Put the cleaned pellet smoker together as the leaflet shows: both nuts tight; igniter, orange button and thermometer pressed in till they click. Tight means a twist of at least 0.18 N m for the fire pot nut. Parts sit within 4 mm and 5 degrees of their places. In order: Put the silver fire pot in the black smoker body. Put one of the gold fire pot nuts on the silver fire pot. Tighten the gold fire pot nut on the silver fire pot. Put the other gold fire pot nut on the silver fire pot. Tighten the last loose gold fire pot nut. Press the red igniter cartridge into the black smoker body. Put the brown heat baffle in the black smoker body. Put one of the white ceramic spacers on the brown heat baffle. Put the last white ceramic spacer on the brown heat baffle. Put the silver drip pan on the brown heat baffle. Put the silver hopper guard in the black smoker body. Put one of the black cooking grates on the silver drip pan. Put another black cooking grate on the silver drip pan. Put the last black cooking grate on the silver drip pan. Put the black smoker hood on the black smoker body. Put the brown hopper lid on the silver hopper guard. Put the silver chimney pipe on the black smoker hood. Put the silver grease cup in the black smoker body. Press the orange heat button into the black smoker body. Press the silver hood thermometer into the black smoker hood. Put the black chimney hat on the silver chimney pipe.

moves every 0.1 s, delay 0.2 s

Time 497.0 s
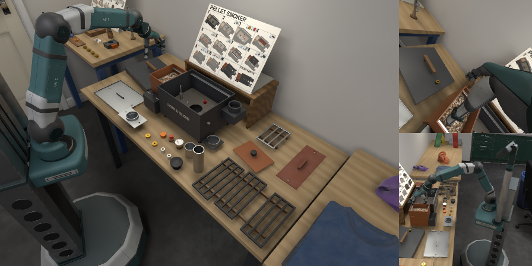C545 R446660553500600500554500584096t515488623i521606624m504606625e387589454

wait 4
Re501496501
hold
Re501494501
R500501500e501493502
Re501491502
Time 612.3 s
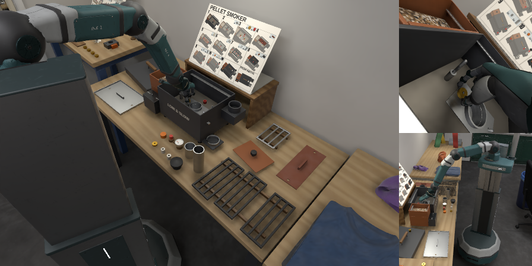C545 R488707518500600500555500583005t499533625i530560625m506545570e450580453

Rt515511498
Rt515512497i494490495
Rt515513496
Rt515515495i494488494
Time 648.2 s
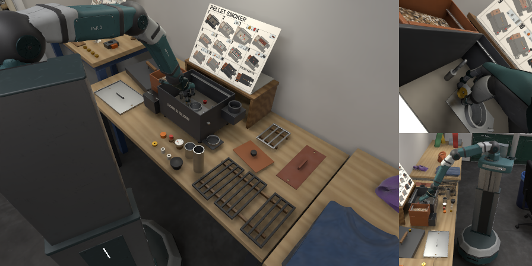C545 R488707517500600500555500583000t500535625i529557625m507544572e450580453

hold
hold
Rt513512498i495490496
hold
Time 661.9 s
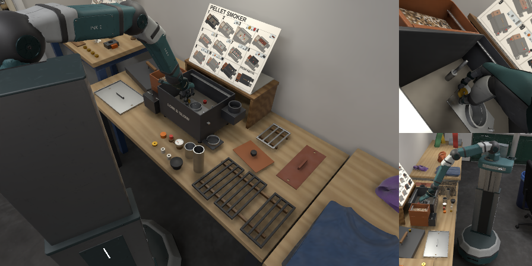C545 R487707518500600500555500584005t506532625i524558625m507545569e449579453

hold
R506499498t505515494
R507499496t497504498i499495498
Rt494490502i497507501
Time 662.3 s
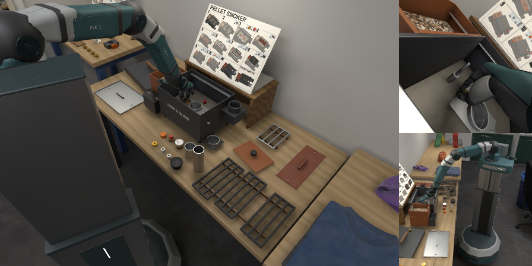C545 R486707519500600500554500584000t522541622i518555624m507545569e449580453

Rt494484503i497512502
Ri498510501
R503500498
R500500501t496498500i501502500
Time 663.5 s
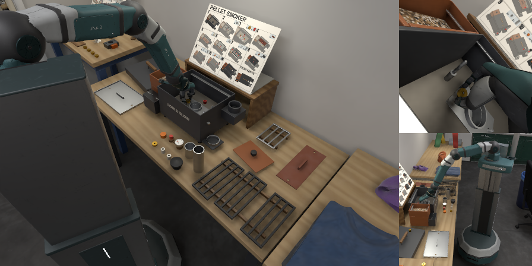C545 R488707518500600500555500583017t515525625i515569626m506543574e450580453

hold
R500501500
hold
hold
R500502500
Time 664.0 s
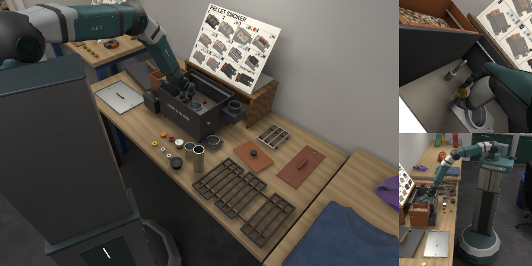C545 R488707518500600500555500583019t515523625i515570626m506543574e450580453

R500500500
Ri499501500
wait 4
Rt500504500i500497500
Rt500506500i500494500
Rt500506500
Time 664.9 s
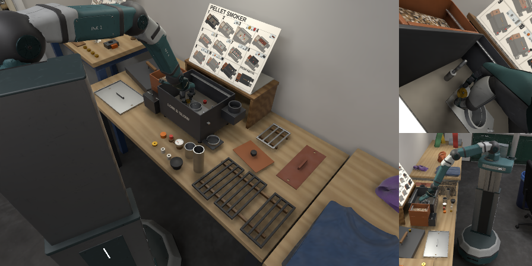C545 R488707518500600500555500583018t515524625i515570626m506543574e450580453

Rt500506500i500494500
Rt500500499i501494500
R500501500t500503499i500497499
Rt500509498i501492498m500500499
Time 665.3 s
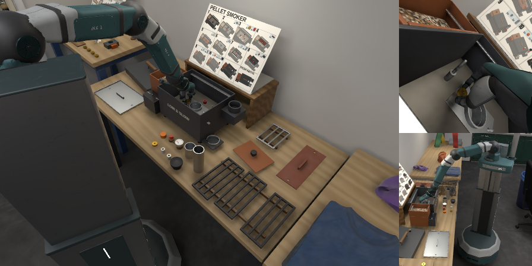C545 R488707518500600500555500583012t515527625i515565626m506543574e450580453

Rt501515496i502487495m500500497
R500502499t501518495i502484495
R500502500i503484495m500500497
Rm500500497
Rm500500497
Rm500500497
hold
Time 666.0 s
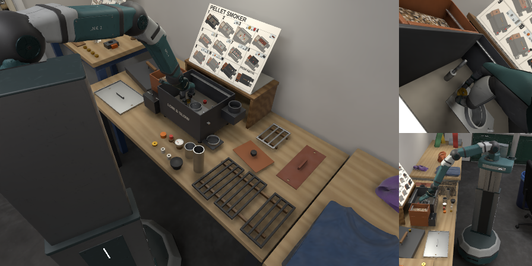C545 R488707518500600500555500583010t516529624i516563625m506544571e450580453

Rm500500497
R500501500
hold
Rm500500497
R500502500
hold
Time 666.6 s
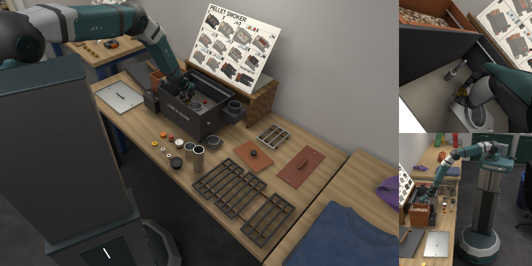C545 R488707518500600500555500583010t516529624i516563625m506544566e450580453

Rm500501498
hold
hold
R500500500
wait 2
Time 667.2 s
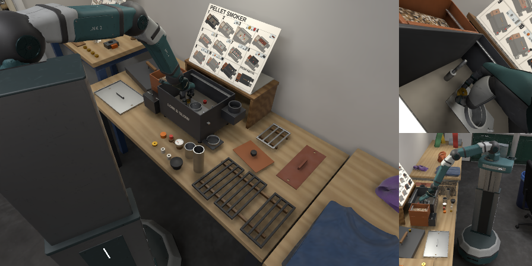C545 R488707518500600500555500583011t516529624i516563625m506545562e450580453

hold
Rt500513497i501488497
Rt500504499i500496499
Rt500499500i500501500
Rt500497500i500503500
Rt500495500i501505500
Rt500493500i500509500m500499505
Rt500495500i500509500m500499506
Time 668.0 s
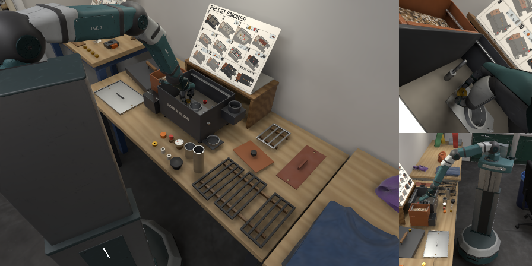C545 R488707518500600500555500583015t516525625i516566625m506545562e450580453

Ri499508500m500500506
Rt499500500m500500506
Rm500500506
hold
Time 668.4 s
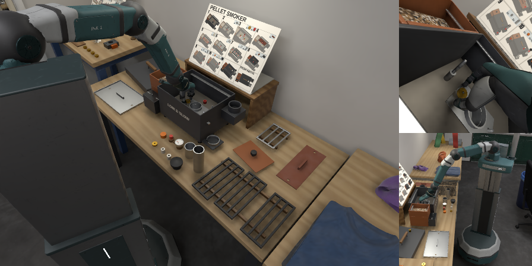C545 R488707518500600500555500583024t516521625i516574625m506544568e450580453

Rt500502500m500500503
Rt500506499i500495499m500500501
Rt501510498i501490499m500500497
R500499499t501511497i501489498
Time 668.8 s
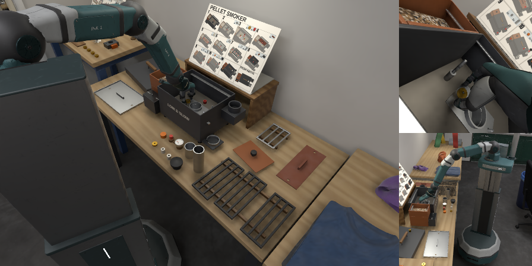C545 R488707518500600500555500583022t515523625i515575625m506544574e450580453

Rt500495501i500501501m500500501
Rt499492501i499505501m500500502
Rt499490501i499506501
Rt500496500i500502500m500500501
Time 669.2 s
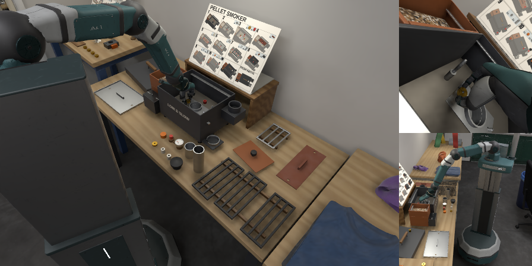C545 R488707517500600500555500583018t515524624i516571625m506544573e450580453

R499500500t500499500
R494500501t500501500
R490499501500499500500t500501500
R491499496t500501500
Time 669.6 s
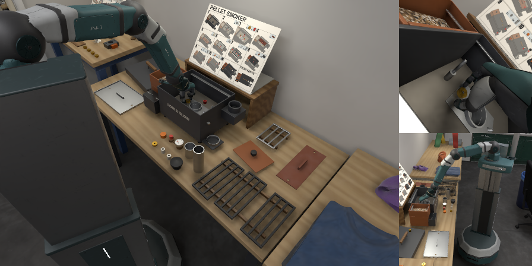C545 R488707517500600500555500583023t515520624i516573625m506544574e450579453

R493500491
R495500490
R496500491
R497501493i499495500
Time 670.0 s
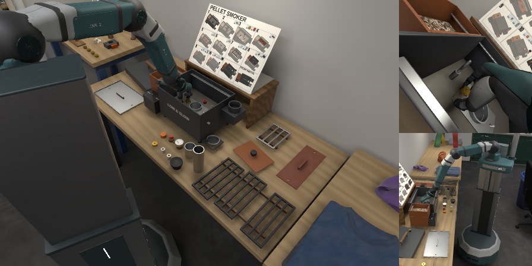C545 R484707515500600500554500584025t515521624i516577626m506544574e449576454

R499501495i499491499
Ri499488499
Ri500486498
Ri500485498
Ri501483498
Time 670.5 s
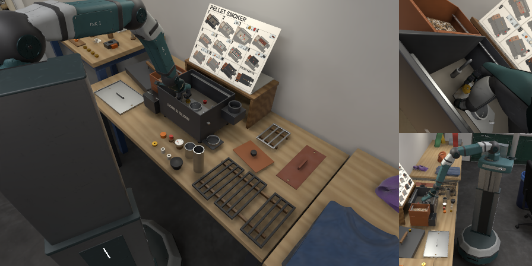C545 R483707514500600500554499584026t515521624i515581626m506544574e449576454

Ri501483498
Ri501482497
R501501493i501481497
R503501492499502501500i501480497
R504502490i502479496
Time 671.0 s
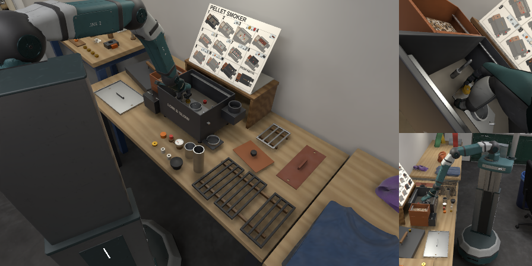C545 R484706515501600500554499584025t515521624i515579626m506544574e449576454

R505502489i501478496
R505502489i501477495
R504502489500502500500i500476495
R504502488i500475495
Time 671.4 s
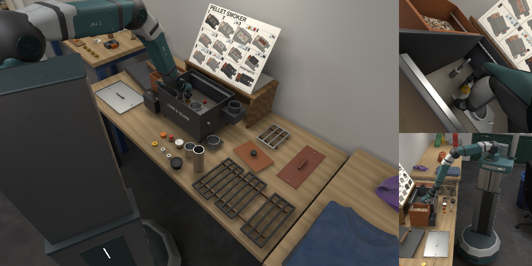C545 R485706515500600500555500584025t515521624i516578626m506544574e449576454

R504502488499502501500i501474494
Ri501473494
Ri501472493
Ri501471493
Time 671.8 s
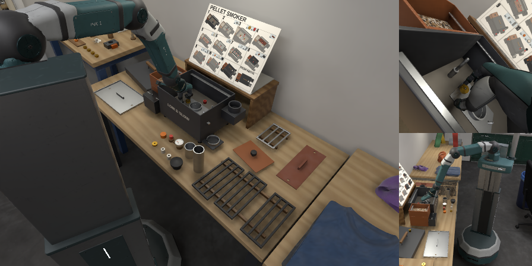C545 R485706514501600501555499583025t515521624i516578626m506544574e450576453

Ri501470492
Ri502469492
hold
Ri503468491
R503502486i503468491
R504502485i503467490
hold
Ri503466489
Ri503465489
hold
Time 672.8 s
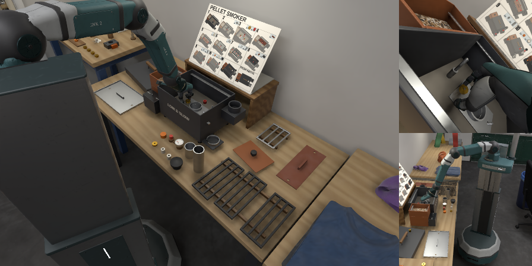C545 R486706515501600501555499583024t515521624i516576626m506544574e450576453

Ri504465488
hold
hold
R494503491
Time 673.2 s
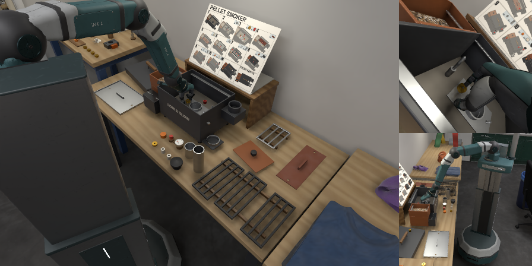C545 R488706514501600501556499583023t515521624i514574625m507543574e451576453

R491502497
R497500502i497512506
R501496500i496526510
R502488499i496527509
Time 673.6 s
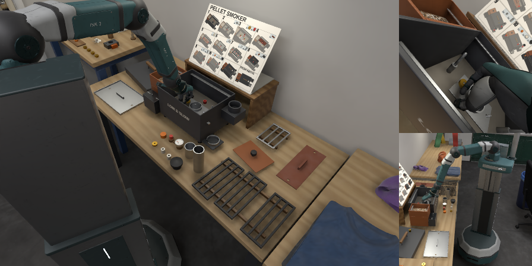C545 R486707511500600500556500583008t515521624i519544616m507544574e451575453

R502485501500499499500i498520505
R501488505499496498500i499517503
R501495506498494497500i500505501
R502498507498493496500i500500499
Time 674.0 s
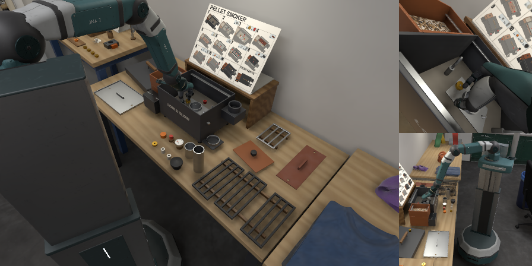C545 R486702512501600499554500584022t515521624i515573626m507544574e451571453

R501499507498493496500i500497499
R500500507498492495500i500498500
R500500507498492495500
R500500506498493496500
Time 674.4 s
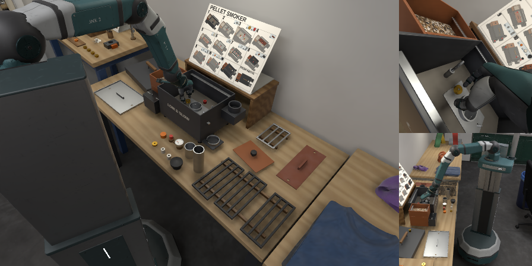C545 R487701514507600497546499589022t515521624i515572625m506544574e450571453

R500503506498494496500
R500507505498494497500
R500510503499496498500
R500513501
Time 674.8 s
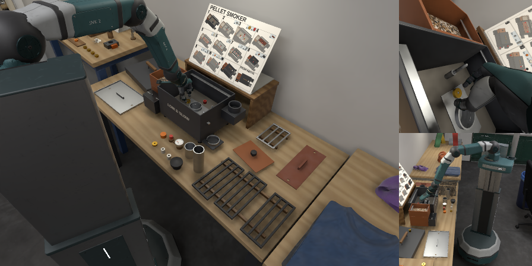C545 R488702517514599495537500593022t515521624i515572626m507544574e449573454

R500511500
R500505500500500500500
hold
hold
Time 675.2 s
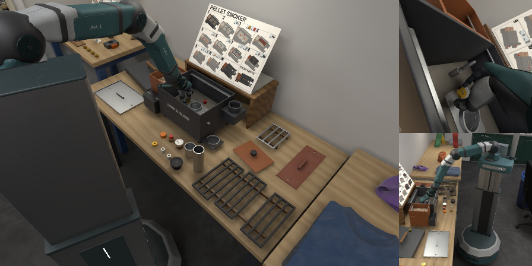C545 R488707517515599494534500594022t515521624i515572626m507544574e449579453

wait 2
Rt500505500i500494500
hold
Ri500494500
Rt500504500i500494500
Rt500504500i500494500
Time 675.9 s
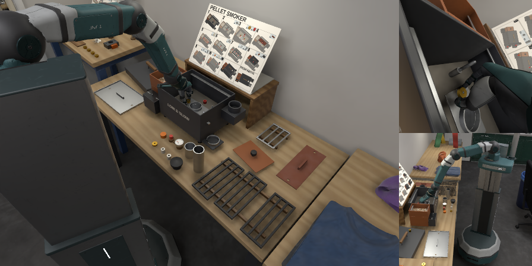C545 R488707517516599494534500594015t515525624i515567626m507544574e449579453

Rt500504500i500498499
Rt500501500i500496499
Rt501511497i502485496m500500499
Rt502523492i504474490m500500497
Rt503531487i506467485
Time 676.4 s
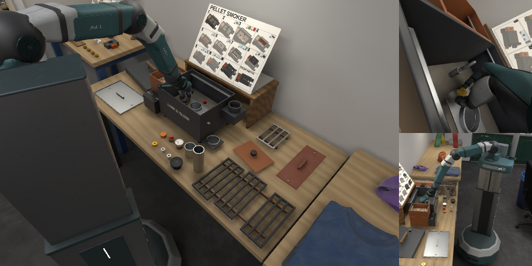C545 R488707517516599494534500594011t515528624i515564626m507544574e449579453

Rm500500497
Rt505531487m500500497
Rt505530488i506468485m500500497
Rt504524491i504474489m500500497
Rt504516495i503481493m500500497
Rt504515495i503482494m500500497
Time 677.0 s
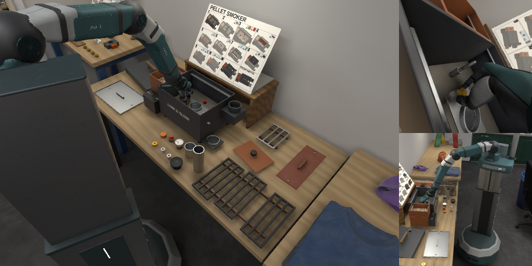C545 R488707518516599494534500594009t514530624i516563626m507544568e449579453

Rt503514496i501484495m500500497
Rt503517495i502481493m500500497
Rt503516496i502482494m500500497
R500500499t503518495i503481493m500501498
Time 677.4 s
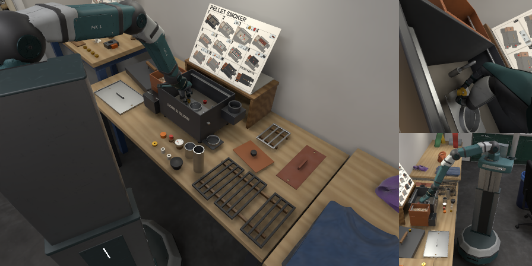C545 R488707518516599494534500594010t515529624i515563626m507544565e448579453

Rt504521493i504478492
Rt502511497i502488497
Rt500499500i499500500m500499501
Rt500497500i499502500m500499501
Rt500495500i499504500
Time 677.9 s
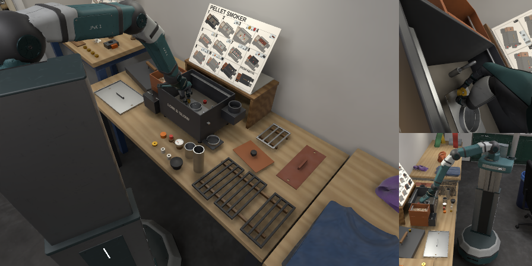C545 R488707517516599494534500594011t515529624i516564626m507545563e449579453

Rt500490500i500511499m500500502
Rt501490500i500514499m500500506
Rt501493500i500513499
Ri500504500m499500506
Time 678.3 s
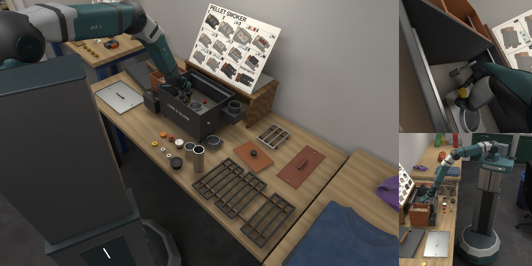C545 R488707517515599494534500594024t515520624i515573625m507544566e449579453

Ri500499500m499500505
Rm500500504
Rm500500503
hold
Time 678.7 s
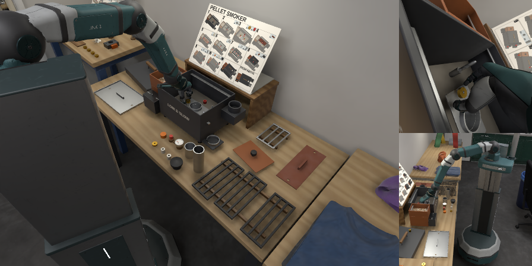C545 R488707517515599494534500594029t515517624i516577625m506544573e449579453

Rt500501500
hold
R500494500
R500483500
R500475500
R500473500
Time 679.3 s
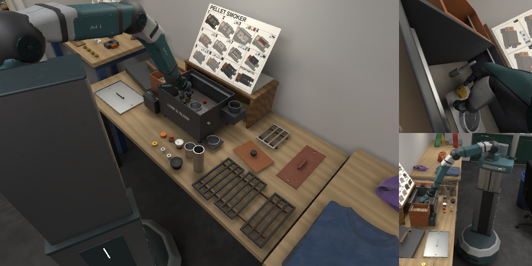C545 R488705517516599494534500594028t515517624i516577625m506544574e449575454

R500475500
R500481500
R500488500
hold
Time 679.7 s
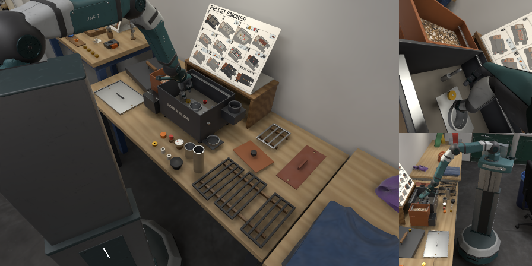C545 R488695517516599494534500594028t515517624i516577625m506544574e449566455

hold
hold
hold
R500482500t500503500i500498500
R500464499t500511499i500490499m500500498
